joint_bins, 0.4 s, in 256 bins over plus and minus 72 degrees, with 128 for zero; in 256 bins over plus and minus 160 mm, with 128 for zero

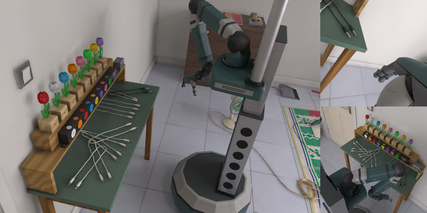R joints 34 68 146 -71 0, 297 -141 87, 0 0 -100, 83 -56 0, 96, tips 15 -12 123, 21 106 124, 4 106 125. Torso joints 743. Base. Camera 15 1361 1040, 24 -77 -59, -94 -35 7

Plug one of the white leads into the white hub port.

128 129 127 127 128 255 128 128 128 128 128 128 128 128 128 124 128 128 128
